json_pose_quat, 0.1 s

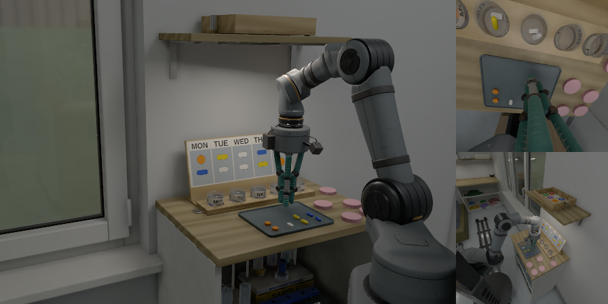R 328 -383 838, 0 0 -100, 13 -99 0, 14. Base. Camera 183 742 1253, 26 -93 -25, -96 -27 2
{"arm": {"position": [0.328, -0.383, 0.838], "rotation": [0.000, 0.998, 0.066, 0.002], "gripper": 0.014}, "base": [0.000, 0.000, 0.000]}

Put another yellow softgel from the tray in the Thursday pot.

{"arm": {"position": [0.344, -0.421, 0.856], "gripper": 0.011}}
